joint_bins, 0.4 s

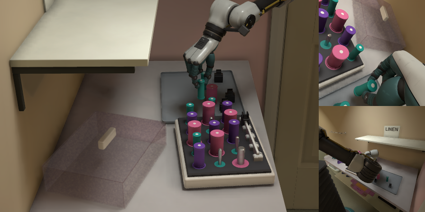R joints -16 56 104 48 -45 8, 398 -459 127, 0 0 -100, 100 10 0, 8, tips 15 31 124, 15 62 125, 7 45 63, -10 42 56, -22 42 51. Torso joints 435. Base. Camera 1256 706 826, -46 -75 -47, -85 53 -3

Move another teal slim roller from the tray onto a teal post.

158 104 154 114 78 124 0 128 128 128 128 128 128 128 128 128 128 128 128 128 128 128 128 128 128 128
